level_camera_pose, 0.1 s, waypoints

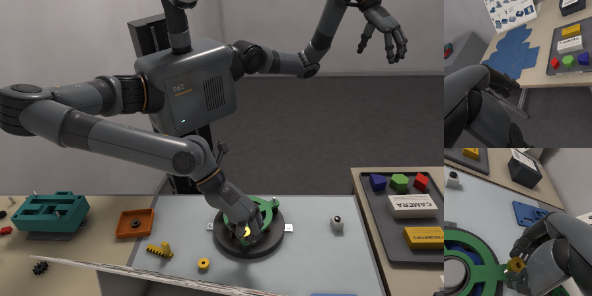R -16 573 462, 1 100 -1, 76 -1 -65, 18, tips 17 30 123, 25 65 124, 6 65 124, -14 43 56. L 437 382 945, 0 100 0, -53 0 85, 96, tips 17 13 122, 29 -106 123, 6 -107 125, -18 -107 121. Base. Camera 663, -7 58 81, 99 12 0
R496643366501600499576499435018t500500500i500500500m500500500r500500500 L609596486500600500447500585096t500500500i500500500m500500500r500500500 B500500500

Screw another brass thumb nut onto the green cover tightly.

R496644365501600499575498434003t503518495i499490497m500491497r500499501
